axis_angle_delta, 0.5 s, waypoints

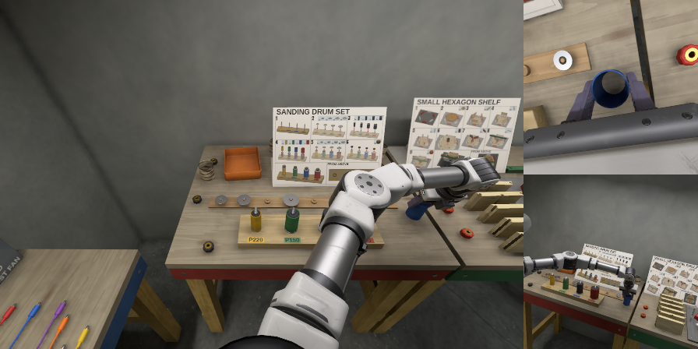R 758 -524 62, 39 0 -92, 0 -100 0, 46. Base. Head 0 41. Camera 254 0 634, 75 0 -66, 0 -100 0

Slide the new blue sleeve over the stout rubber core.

position: -0.7 2.7 9.8; rotation: 0.69 -0.17 0.70 0.8; gripper: 4.4
base: 0.0 0.0 0.0
head: -0.1 0.0
